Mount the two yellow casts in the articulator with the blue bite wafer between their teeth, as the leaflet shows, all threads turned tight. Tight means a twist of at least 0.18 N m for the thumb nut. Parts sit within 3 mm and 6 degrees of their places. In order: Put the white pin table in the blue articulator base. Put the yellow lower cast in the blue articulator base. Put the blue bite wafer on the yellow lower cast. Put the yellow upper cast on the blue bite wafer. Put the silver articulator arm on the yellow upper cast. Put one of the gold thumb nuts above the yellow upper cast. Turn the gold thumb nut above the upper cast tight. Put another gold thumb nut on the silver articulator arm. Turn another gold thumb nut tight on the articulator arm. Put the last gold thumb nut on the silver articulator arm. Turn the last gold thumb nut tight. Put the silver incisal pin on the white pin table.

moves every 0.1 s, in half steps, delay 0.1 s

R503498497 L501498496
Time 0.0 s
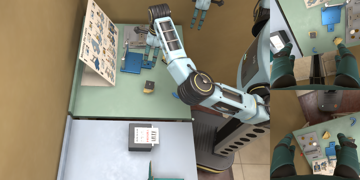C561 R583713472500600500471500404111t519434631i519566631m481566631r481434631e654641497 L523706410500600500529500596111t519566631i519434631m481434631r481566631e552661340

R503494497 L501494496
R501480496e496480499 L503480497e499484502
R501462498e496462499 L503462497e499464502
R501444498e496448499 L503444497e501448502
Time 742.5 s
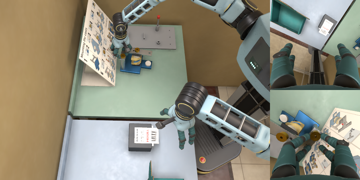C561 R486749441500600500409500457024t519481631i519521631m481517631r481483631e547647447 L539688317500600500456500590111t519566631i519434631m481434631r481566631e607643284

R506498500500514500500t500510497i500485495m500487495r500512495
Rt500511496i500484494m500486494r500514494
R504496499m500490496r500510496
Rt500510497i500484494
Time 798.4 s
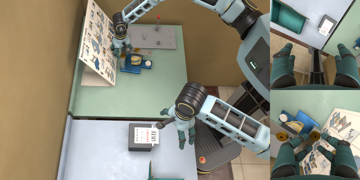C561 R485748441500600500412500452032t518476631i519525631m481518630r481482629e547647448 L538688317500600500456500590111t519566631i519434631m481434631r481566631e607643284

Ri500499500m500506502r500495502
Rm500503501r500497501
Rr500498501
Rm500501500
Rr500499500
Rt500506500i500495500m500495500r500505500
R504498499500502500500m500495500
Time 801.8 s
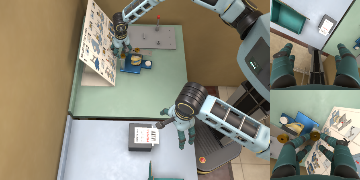C561 R486748441500600500407500462023t518481632i519521632m481517631r481484631e547646447 L539688317500600500456500590111t519566631i519434631m481434631r481566631e607643284

Rt500509496i500483494m500488495r500512495
Rt500510497i500482494m500487495r500513495
Rt500510497
hold
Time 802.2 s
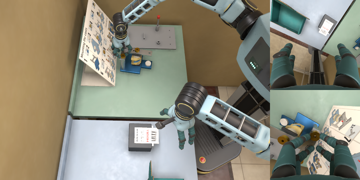C561 R486749441500600500407500465020t518482630i519518631m481507627r481494627e547646447 L538688317500600500456500590111t519566631i519434631m481434631r481566631e607643284

hold
R504496499500498500500t500505498i500491497m500498499r500502499
R502496499500494500500t500499500i500499500m500501500r500499500
R502496499499488502500t500498500i500502500m500502500r500498500
R502498499501484502500t500496500i500504500m500504500r500496500
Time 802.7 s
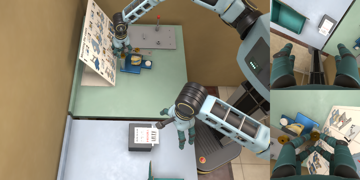C561 R486748441500600500407500463022t518481631i519519631m481508627r481493627e547646447 L538688317500600500456500590111t519566631i519434631m481434631r481566631e608643284

R501498498502482501500t500495500i500505500m500509502r500490502
R501498498500482500500t500495500i500505499m500511503r500488503
Rt500498500i500502500m500511503r500488503
R502498499500494500500m500509502r500491502
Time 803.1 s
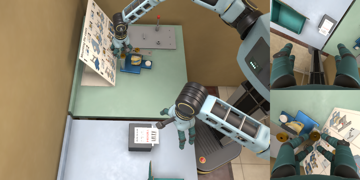C561 R486748441500600500411500454031t518476631i519524631m481514628r481486629e547647447 L539688317500600500456500590111t519566631i519434631m481434631r481566631e607643284

hold
Rm500504501
Rr500498501
hold
hold
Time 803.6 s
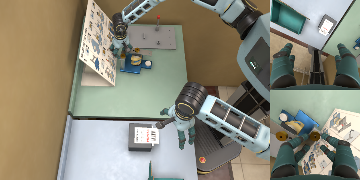C561 R485749441500600500412500452032t518476631i519524631m481523631r481476631e547647447 L539688317500600500456500590111t519566631i519434631m481434631r481566631e607643284

R504496499500502500500t500510500i500495500m500496500r500505500
R504496501500506500500
R506498502500516500500t500504500i500495500r500505500
R506498500499524502500t500498500i500495500m500496500r500505500
R506498500499522502500i500500499m500496500r500505500
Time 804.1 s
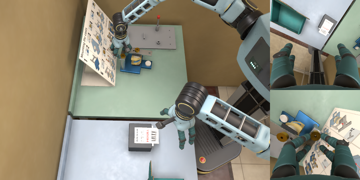C561 R486748441500600500409500459023t518481631i519521632m481519631r481482631e547647447 L539688317500600500456500590111t519566631i519434631m481434631r481566631e607643284

R506498500500514500500
Rt500501500i500498499m500501500r500501500
Rt500505499i500491498m500495499r500505498
Rt500509497i500485496m500489496r500511495
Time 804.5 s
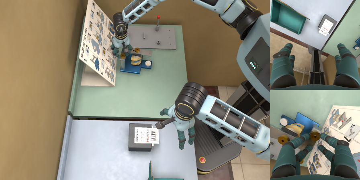C561 R486748441500600500406500465024t518480631i519520631m481517631r481485631e547646447 L538688317500600500456500590111t519566631i519434631m481434631r481566631e607643284

Rt500511496i500482494m500485494r500515494
Rr500511495
Rt500510496i500482493m500493497r500507497
hold
Rt500508498i500486496m500496499r500504499
R502496499500498500500t500502500i500495499m500499500r500501500
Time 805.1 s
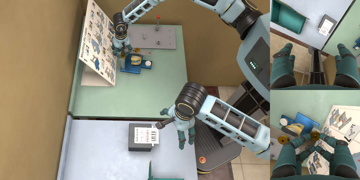C561 R486749441500600500406500465019t518482630i519519631m481507627r481495627e547646447 L538688317500600500456500590111t519566631i519434631m481434631r481566631e608643284

R502496499500496500500t500499500i500501500m500501500r500499500
R502498499500490500500t500497500i500503500m500503500r500497500
R501498498500484500500t500495500i500505500m500505500r500495500
R501498498500480500500t500494500i500505500m500510502r500487502
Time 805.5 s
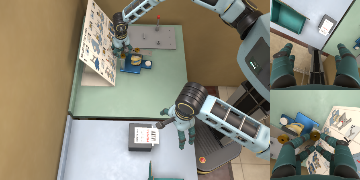C561 R486748441500600500408500460026t518479631i519522631m481510628r481492627e547647447 L539688317500600500456500590111t519566631i519434631m481434631r481566631e607643284

R501498498500480500500t500497500m500511503r500486503
Ri500501500m500510503r500488503
Rm500507502r500492502
hold
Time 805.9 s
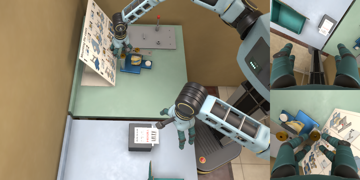C561 R485749441500600500412500452032t518476631i519525631m481521631r481479630e547647447 L538688317500600500456500590111t519566631i519434631m481434631r481566631e607643284

Rm500503500
hold
Rm500501500
Rr500499500
Rt500505500i500494500m500496500r500504500
R504496499499502502500t500509500
R504496499499506502500t500504500m500495500
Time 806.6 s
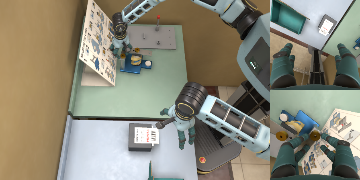C561 R485749441500600500412500452027t518478631i519522631m481522631r481478631e547647447 L539688317500600500456500590111t519566631i519434631m481434631r481566631e607643284

R506498500500516500500t500502500m500496500r500504500
R506498500502524501500t500499500i500499499m500496500r500504500
R506498500502522501500m500496500r500504500e498504499
R506498500500514500500t500504499i500493498m500496499r500504499
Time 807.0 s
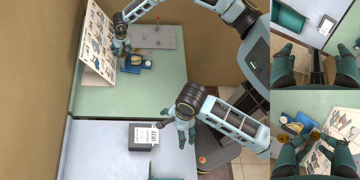C561 R486748441500600500407500462024t518480631i519520631m481517631r481483631e547646447 L539688317500600500456500590111t519566631i519434631m481434631r481566631e607643284

Rt500509497i500487496m500491496r500509496
Rt500512496i500482494m500486494r500513494
Rm500488495
Ri500482494r500508497
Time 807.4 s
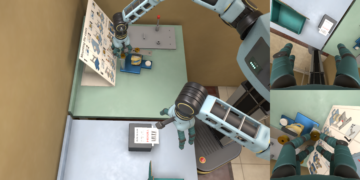C561 R486749442500600500406500465020t518482631i519518631m481506627r481493627e547647448 L538688317500600500456500590111t519566631i519434631m481434631r481566631e607643284

hold
Rr500504499
hold
Rt500508498i500486496m500497499r500503499
Rt500503499i500495498m500499499r500501499
R502496499500496500500t500499500i500501500m500501500r500499500
R502498499500488500500t500497500i500503500m500503500r500497500
R501498498500482500500t500495500i500505500m500505500r500495500
R501498498502480501500t500494500i500505500m500511502r500489502
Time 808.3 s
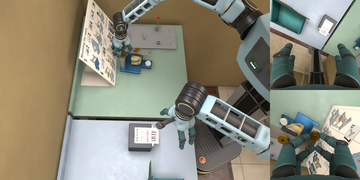C561 R486748442500600500407500463023t518480631i519520631m481508627r481492627e547647448 L539688317500600500456500590111t519566631i519434631m481434631r481566631e607643284

R501496496502482501500t500497500m500512503r500488503
R501496496499488502500i500501499m500511503r500489503
Rm500508502
Rr500495501
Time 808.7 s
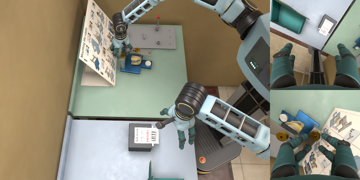C561 R485748441500600500412500453032t518476631i519525631m481520630r481480630e547647449 L538688317500600500456500590111t519566631i519434631m481434631r481566631e607643284

Ri500499500m500503501r500497501
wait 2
R504498499502502501500t500505500i500491500m500496500r500504500
R506498500502506501500i500496500
R506498500500516500500i500496500r500505500
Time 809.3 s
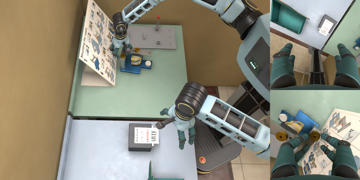C561 R485748441499600500412499453029t518477631i519522631m481523631r481477631e547647449 L539688317500600500456500590111t519566631i519434631m481434631r481566631e607643284

R508498500500522500500t500504500i500501500m500496500r500505500
R506498500500518500500t501500500m500496500r500504500
R506498502500510500500r500504500
Rt500501500i500498500m500499500r500501500
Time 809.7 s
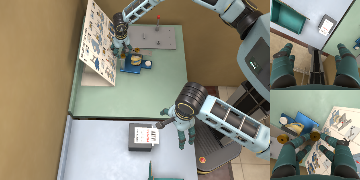C561 R486749441500600500408500462024t518481631i519521631m481518631r481483631e547646448 L539688317500600500456500590111t519566631i519434631m481434631r481566631e607643284

Rt500506498i500492498m500495498r500506498
Rt500510497i500485495m500489496r500512495
Rt500511496i500483494m500486494r500514494
Rm500489496
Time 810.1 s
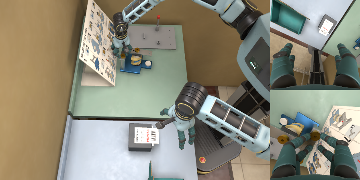C561 R486749442500600500407500463021t519482631i519520631m481513629r481488629e547647448 L538688317500600500456500590111t519566631i519434631m481434631r481566631e607643284

Rt500508497i500487496m500495498r500505498
R502496499500498500500t500502500i500496499m500501501r500499501
R502496499500496500500t500499500i500501500m500505501r500496501
R501498498500490500500t500496500i500503500m500507501r500494501
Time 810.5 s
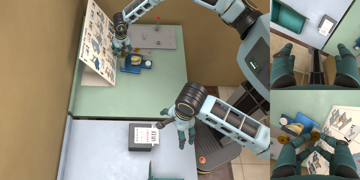C561 R486749442500600500407500462022t519482631i519520631m481508628r481493628e547647448 L539688317500600500456500590111t519566631i519434631m481434631r481566631e607643284

R501498498500484500500t500495500i500505500m500508501r500492501
R501498496500480500500
R501498496500480500500t500498500i500501500m500506501r500492501
Rt500499500m500507502r500492502
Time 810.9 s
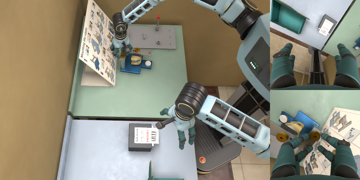C561 R486749441500600500412500453030t519477631i519524631m481516629r481485629e547647448 L538688317500600500456500590111t519566631i519434631m481434631r481566631e607643284

Ri500499500m500507502r500492502
Rr500494502
Rt500499500i500501500
Rm500502501
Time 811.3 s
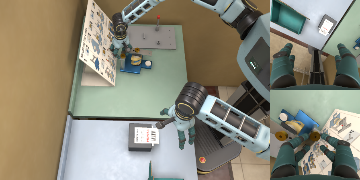C561 R485749441500600500413500451030t519477631i519523631m481522631r481478631e547648448 L539688317500600500456500590111t519566631i519434631m481434631r481566631e607643284

Rr500498500
Rr500499500
R504496499t500504500i500495500m500495500r500505500
R504496499500502500500t500509500r500504500
R504496499500506500500t500504500i500495500m500495500r500504500
R506496502502516501500t500504500i500495500m500495500r500505500
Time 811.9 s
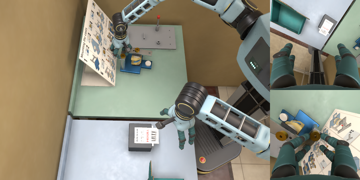C561 R485749441500600500413500451024t519481631i519521631m481520631r481480631e547647448 L539688317500600500456500590111t519566631i519434631m481434631r481566631e607643284

R506496502502524501500t500499500i500500499m500495500
R506498500500522500500r500504500
R506498500500514500500t500504499i500493498m500495498r500504499
Rt500509497i500486496m500490496r500509496
